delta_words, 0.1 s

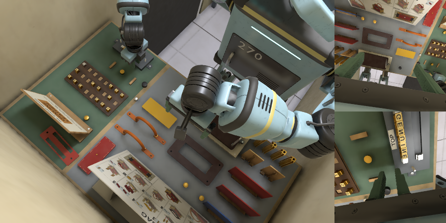R -47 1055 630, 0 100 -1, 64 0 77, 22. L 115 717 253, 0 100 0, -78 0 62, 110. Base. Camera 1115, 8 93 36, 100 -9 0

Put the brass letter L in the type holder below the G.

R left 19 near 45 L up 1 B500500500
